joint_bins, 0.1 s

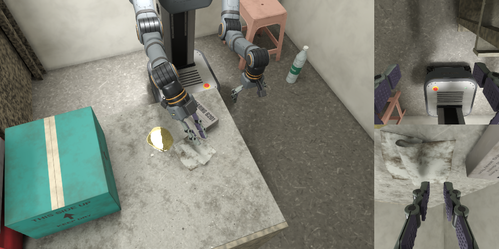R joints 77 5 33 21 -79 -32, 802 -203 831, 53 29 -80, -49 87 0, 22. L joints 45 -16 70 -13 -115 6, 597 96 669, 0 0 -100, 0 -100 0, 106. Torso joints 447. Camera 1212 -388 1590, -52 18 -84, 32 95 1

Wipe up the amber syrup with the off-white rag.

121 128 137 128 127 129 54 128 128 128 128 128 128 255 128
